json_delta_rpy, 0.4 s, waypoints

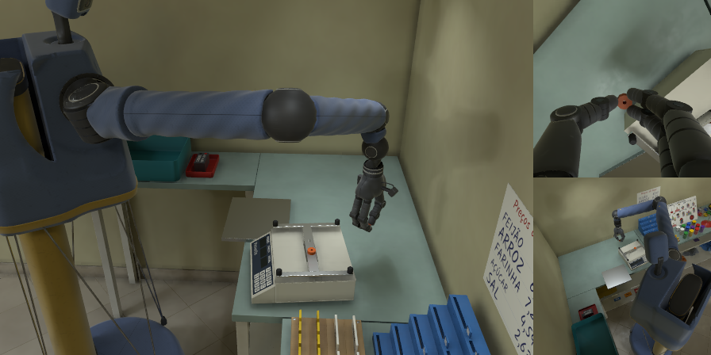R 791 -528 146, 2 0 -100, -96 -28 -2, 13, tips 0 -18 176, 15 16 177, -15 19 178. Base. Camera -79 -1553 1048, 39 78 -49, 89 -45 -1

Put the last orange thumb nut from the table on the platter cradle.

{"arm": {"position": {"x": -95.9, "y": 25.7, "z": 26.9}, "rotation": {"roll": -0.2, "pitch": 0.7, "yaw": 43.2}, "grip": 0.00, "thumb": {"thumb_x": 0.0, "thumb_y": 8.2, "thumb_z": -2.9}, "index": {"index_x": 0.0, "index_y": -4.9, "index_z": -1.2}, "middle": {"middle_x": 0.0, "middle_y": -9.3, "middle_z": -3.0}}, "base": {"forward": 0.0, "left": -0.1, "turn_left": -0.1}}
